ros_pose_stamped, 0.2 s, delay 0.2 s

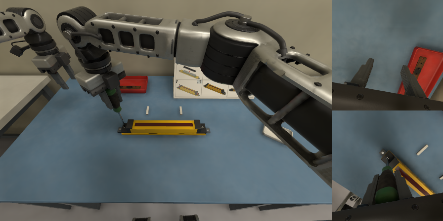R 419 153 174, 0 0 -100, 80 -60 0, 29. L 570 377 152, 1 0 -100, 100 -5 1, 57. Base. Head -2 49. Camera 118 -3 465, 66 -3 -75, -4 -100 0
right_pose: {position: {x: 0.4194, y: 0.1528, z: 0.1739}, orientation: {x: 0.894, y: 0.448, z: 0.000, w: 0.002}}
right_gripper: {position: 0.0288}
left_pose: {position: {x: 0.5699, y: 0.3772, z: 0.1515}, orientation: {x: 0.723, y: 0.691, z: 0.002, w: 0.003}}
left_gripper: {position: 0.0566}
base: {forward: 0.0000, left: 0.0000, turn_left: 0.000}
head: {pan: -0.042, tilt: 0.850}

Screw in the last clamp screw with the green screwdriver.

right_pose: {position: {x: 0.4184, y: 0.1534, z: 0.1725}, orientation: {x: 0.995, y: 0.098, z: 0.001, w: 0.000}}
right_gripper: {position: 0.0192}
left_pose: {position: {x: 0.5699, y: 0.3771, z: 0.1515}, orientation: {x: 0.723, y: 0.691, z: 0.002, w: 0.003}}
base: {forward: -0.0001, left: 0.0000, turn_left: 0.000}
